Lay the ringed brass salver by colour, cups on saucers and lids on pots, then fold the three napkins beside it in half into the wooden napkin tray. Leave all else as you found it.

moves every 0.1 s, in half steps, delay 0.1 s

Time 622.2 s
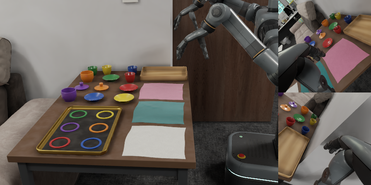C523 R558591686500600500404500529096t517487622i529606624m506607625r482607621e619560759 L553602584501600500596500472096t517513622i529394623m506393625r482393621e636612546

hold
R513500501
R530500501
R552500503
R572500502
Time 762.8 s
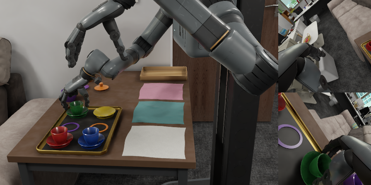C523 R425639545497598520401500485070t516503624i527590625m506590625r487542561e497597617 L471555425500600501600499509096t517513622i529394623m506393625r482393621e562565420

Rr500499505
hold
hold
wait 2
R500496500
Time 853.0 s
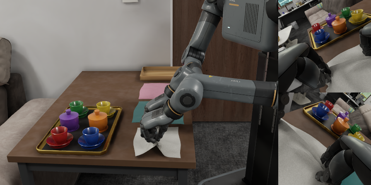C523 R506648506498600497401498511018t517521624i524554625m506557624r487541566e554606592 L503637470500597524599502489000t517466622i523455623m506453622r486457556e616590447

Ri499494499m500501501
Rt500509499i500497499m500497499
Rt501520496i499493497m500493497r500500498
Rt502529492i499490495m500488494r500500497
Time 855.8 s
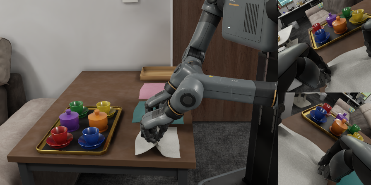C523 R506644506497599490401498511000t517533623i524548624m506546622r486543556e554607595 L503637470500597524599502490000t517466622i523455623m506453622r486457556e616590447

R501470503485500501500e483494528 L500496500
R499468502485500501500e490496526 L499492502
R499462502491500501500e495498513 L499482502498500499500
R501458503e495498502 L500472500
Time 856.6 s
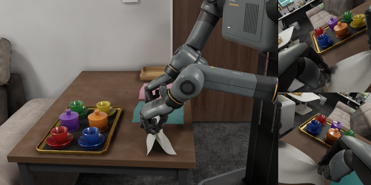C523 R507628506496598480401499511000t517533623i524547624m506546622r486543556e551605599 L503627470500597522599503490000t517466622i523455623m506453622r486457556e616588446

R500468500 L500466500498500499500
R500476500 L500476500498500499500
R500486500
L500496500
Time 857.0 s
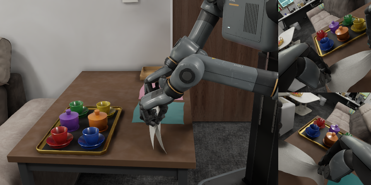C523 R506621506496598479401498511000t517533623i524547624m506546622r486543556e550604597 L503621470500598521599502490000t517466622i523455623m506453622r486457556e615586444

hold
hold
hold
hold
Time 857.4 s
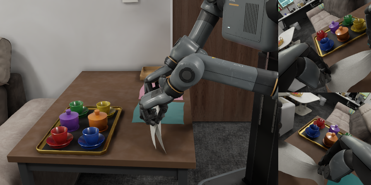C523 R506621506496598480401499511000t517533623i524547624m506546622r486543556e549604597 L503621470500598521599502490000t517466622i523455623m506453622r486457556e615586444

hold
hold
hold
hold
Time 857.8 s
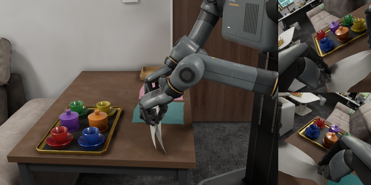C523 R506621506496598480401499511000t517533623i524547624m506546622r486543556e549604597 L503621470500598521599502490000t517466622i523455623m506453622r486457556e615586444

hold
R502500501 L501500503
R507498503499502502500 L502500505500504500500
R515498506499506502500 L503502508499510502500
R525500512500514504500 L505502515500516504500
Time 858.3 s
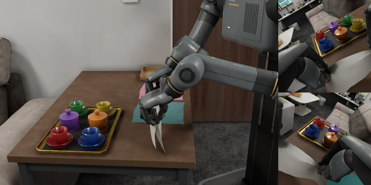C523 R507621507495598479401498512000t517533623i524547624m506546622r486543556e550605597 L503621471500598521599502487000t517466622i523455623m506453622r486457556e615586444

R535502515502522505500e517508496 L507502522500520504500
R539502517500524504500 L509500522501522503500
R539502517501524503500 L509500522501524503500
R539502517503524503500 L510502525502524505500
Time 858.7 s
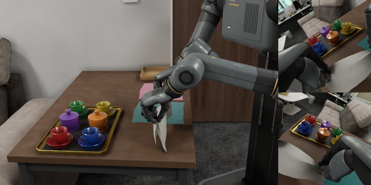C523 R515621510489597481404494528000t517533623i524547624m506546622r486543556e554606597 L505621475501598521596505472000t517466622i523454623m506453622r486457556e615585443

R537504514503522503500 L509502527502524505500
R538502512502522505500e542514480 L509502527502524505500
R536504513503522503500e572520474 L508500524503522503500
R526502510503518503500e571514476 L507500520501516503500
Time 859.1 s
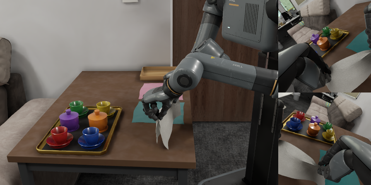C523 R523621514482597485411491544000t517533623i524548624m506546622r486543556e561609594 L506622481501597522589509455000t517466622i523454623m506453622r486457556e615585443

R519500507502512501500e549506482 L506500513501512503500
R509500504502506501500e522502491 L503502508
hold
hold
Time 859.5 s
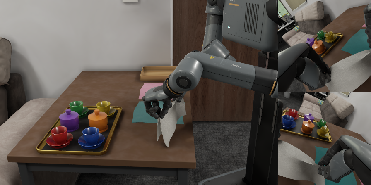C523 R526622515480597488414489550000t517533623i524548624m506546622r486543556e572611590 L507622484501597523585511449000t517466622i523454623m506453622r486457556e614585443

hold
L500498500
B500500498
B500500492
B500500482
B500500472
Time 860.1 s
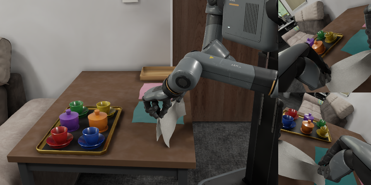C523 R526622515480597488415489551000t517533623i524548624m506546622r486543556e572611590 L507622484502597523585511449000t517466622i523454623m506453622r486457556e613585443

R499500504 L499500504 B500500463
B500500454
R499500502498502499500 B500500447
B500500441
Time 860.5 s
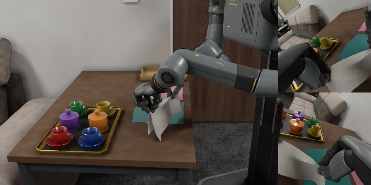C523 R522622526479597490421489560000t517533623i524548624m506546622r486543556e576611595 L500622498504597523579511440000t517466622i523454623m506453622r486457556e601585445

L499500502 B500500435
B500500429
B500500425
R501500503 B500500421
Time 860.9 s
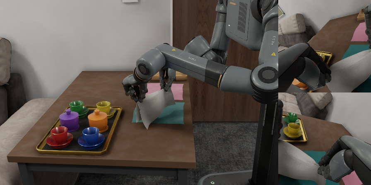C523 R517622546478597494434490575000t517533623i524548624m506546622r486543556e584611603 L490622523508597522566511426000t517466622i523454623m506453622r486457556e579585451

B500500420
L500500500500502500500 B500500419
B500500420
R500500500 B500500420
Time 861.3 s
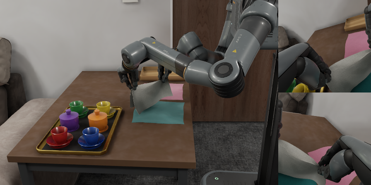C523 R517622572477597499454490588000t517533623i524548624m506545622r486543556e596611611 L485622555513597519546511412000t517466622i523454623m506453622r486457556e554585465

L502498501 B500500424
B500500428
B500500433
B500500439
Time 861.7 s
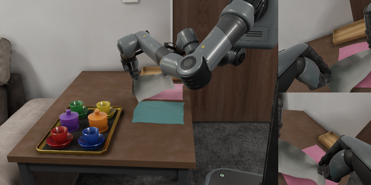C523 R523622596477597505476490596000t517533623i524548624m506545622r486543556e609611616 L488622587518597515524511403000t517465622i523454623m506453622r486457556e534585483

B500500446
B500500454
B500500463
R499500497 L499500497 B500500472
